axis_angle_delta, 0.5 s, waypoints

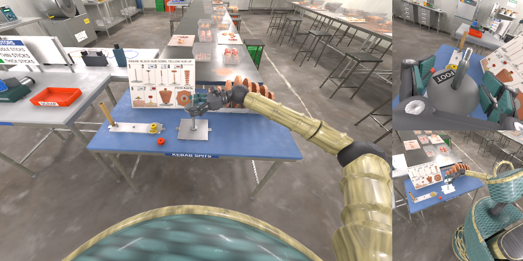R 710 94 872, -9 95 -29, 100 9 -2, 90. Base. Head 6 47. Camera 130 8 1317, 68 7 -73, 11 -99 0

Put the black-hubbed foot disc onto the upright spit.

position: 0.0 -0.1 -9.8; rotation: -0.80 0.14 -0.58 0.1; gripper: 8.5
base: 0.0 0.0 0.0
